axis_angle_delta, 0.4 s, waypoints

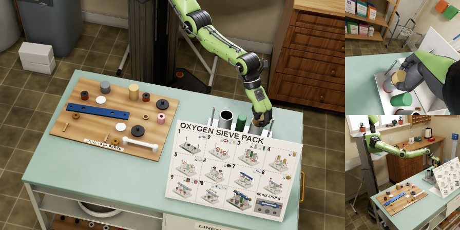R 767 -258 145, 2 2 -100, 97 -25 1, 35, tips 15 21 124, 24 71 126, 6 72 125, -10 43 56. Base. Camera 1317 -1287 1500, -44 45 -78, 68 73 4

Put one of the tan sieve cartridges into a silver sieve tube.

position: 0.0 0.0 -1.1; rotation: -0.09 -0.98 0.18 0.1; gripper: 2.1; thumb: 0.1 1.4 -0.3; index: -0.1 -0.7 -0.1; middle: 0.0 -0.7 -0.2; ring: 0.0 0.0 0.0
base: 0.0 0.0 0.0
